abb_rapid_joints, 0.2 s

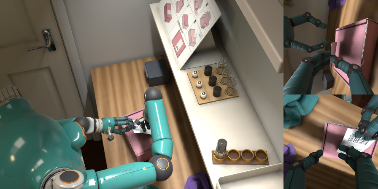R joints 78 34 -57 87 81 -102 -27, 462 -74 159, -12 -1 -99, -3 100 -1, 38, tips 0 -28 145, 12 27 147, -12 27 146. L joints 16 14 -44 133 -18 -73 35, 411 3 157, 84 -32 -43, -43 10 -90, 0, tips 0 7 145, 12 -6 147, -12 -7 146. Torso joints 481. Base. Camera -25 -851 1595, 32 53 -79, 82 -57 -6
T_ROB_R: MoveAbsJ [77.6,34.4,-56.9,86.7,81.0,-102.5,-27.0], vmax, fine, tool0;
T_ROB_R: g_MoveTo 38.4;
T_ROB_R: Set_thumb [0.0,-28.3,145.1];
T_ROB_R: Set_index [11.5,27.4,146.6];
T_ROB_R: Set_middle [-11.5,27.0,146.4];
T_ROB_L: MoveAbsJ [16.3,13.8,-44.1,132.7,-18.2,-72.5,35.5], vmax, fine, tool0;
T_ROB_L: g_MoveTo 0.0;
T_ROB_L: Set_thumb [0.0,6.5,144.6];
T_ROB_L: Set_index [11.5,-5.8,146.5];
T_ROB_L: Set_middle [-11.5,-6.9,145.8];
Set_torso [480.9];
Set_base [0.0,0.0,0.0];

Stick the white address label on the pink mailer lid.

T_ROB_R: MoveAbsJ [78.9,31.1,-57.9,79.7,79.7,-101.2,-30.4], vmax, fine, tool0;
T_ROB_R: Set_thumb [0.0,-28.8,145.2];
T_ROB_R: Set_index [11.5,27.3,146.6];
T_ROB_R: Set_middle [-11.5,27.5,146.6];
T_ROB_L: MoveAbsJ [16.8,13.9,-43.4,128.7,-17.8,-68.9,36.4], vmax, fine, tool0;
T_ROB_L: Set_thumb [0.0,-2.9,140.0];
T_ROB_L: Set_index [11.5,2.5,142.2];
T_ROB_L: Set_middle [-11.5,-0.9,143.4];
Set_base [-0.1,0.0,0.0];
